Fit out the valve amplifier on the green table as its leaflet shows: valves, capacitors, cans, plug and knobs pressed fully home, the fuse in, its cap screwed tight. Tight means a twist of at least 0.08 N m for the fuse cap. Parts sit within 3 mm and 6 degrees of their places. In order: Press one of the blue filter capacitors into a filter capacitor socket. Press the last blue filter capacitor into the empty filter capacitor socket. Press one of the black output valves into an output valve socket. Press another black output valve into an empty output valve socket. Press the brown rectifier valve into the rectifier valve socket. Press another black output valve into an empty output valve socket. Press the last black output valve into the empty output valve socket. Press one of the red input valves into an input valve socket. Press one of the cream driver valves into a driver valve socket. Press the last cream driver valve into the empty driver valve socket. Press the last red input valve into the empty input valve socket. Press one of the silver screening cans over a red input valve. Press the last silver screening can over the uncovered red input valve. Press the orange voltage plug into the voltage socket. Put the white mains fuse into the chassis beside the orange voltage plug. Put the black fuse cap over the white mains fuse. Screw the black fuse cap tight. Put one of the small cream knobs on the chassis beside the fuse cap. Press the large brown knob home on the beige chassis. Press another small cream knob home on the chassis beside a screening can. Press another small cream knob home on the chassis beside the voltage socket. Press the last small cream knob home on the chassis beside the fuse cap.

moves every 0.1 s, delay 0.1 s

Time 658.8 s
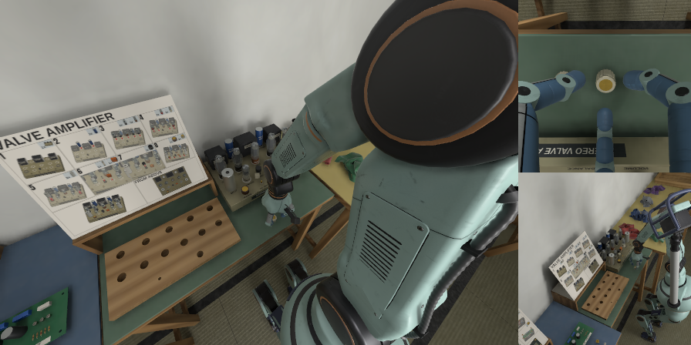C550 R514647323500600500400500494044t500470647i526515647m474515646e534511280

hold
hold
R499507501t500505500i496498500m504498500
R498514501499500500500
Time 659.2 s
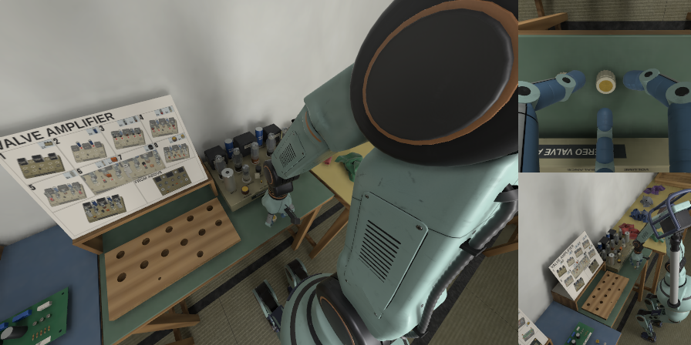C550 R514647323500600501400500494044t500470647i526515647m474515646e533511281

R499514501t500505500i496498500m504497500
R500510500t500505500i496497500m504497500
R500505499t500505500i496497500m504497500
Rt500505500i496497500m504498500
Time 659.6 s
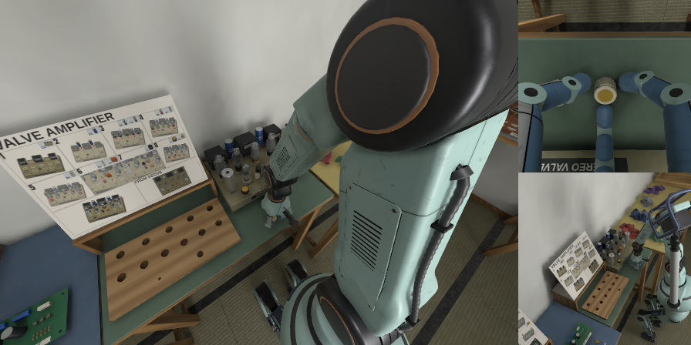C550 R513653323500600499400500494032t500477647i521512647m479512646e531513286

Rt500505500i495498500m504498500
Rt500505500i495498500m504498500
Rt500505500i495498500m504498500
Rt500505500i495497500m504497500
